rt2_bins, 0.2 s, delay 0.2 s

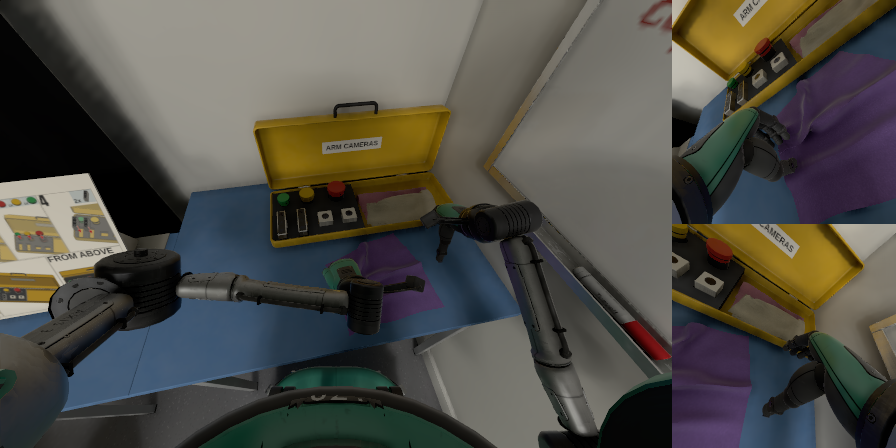R 438 -244 860, 0 0 -100, 100 -5 0, 91, tips 15 -7 125, 21 100 126, 4 100 125, -13 100 122, -27 98 105. L 342 -30 784, 1 0 -100, -96 -26 -1, 30, tips 15 -24 125, 21 -70 126, 4 -70 125, -13 -69 122, -28 -72 109. Base. Head 0 46. Camera 123 0 1315, 62 0 -78, 0 -100 0

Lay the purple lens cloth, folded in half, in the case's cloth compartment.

0 128 128 128 128 128 128 11 128 128 128 128 128 128 128 128 128 128 128 128 128 128 128 128 128 125 128 128 128 173 128 128 128 128 128 128 128 128 128 128 128 128 128 128 128 128 128 128 128 128
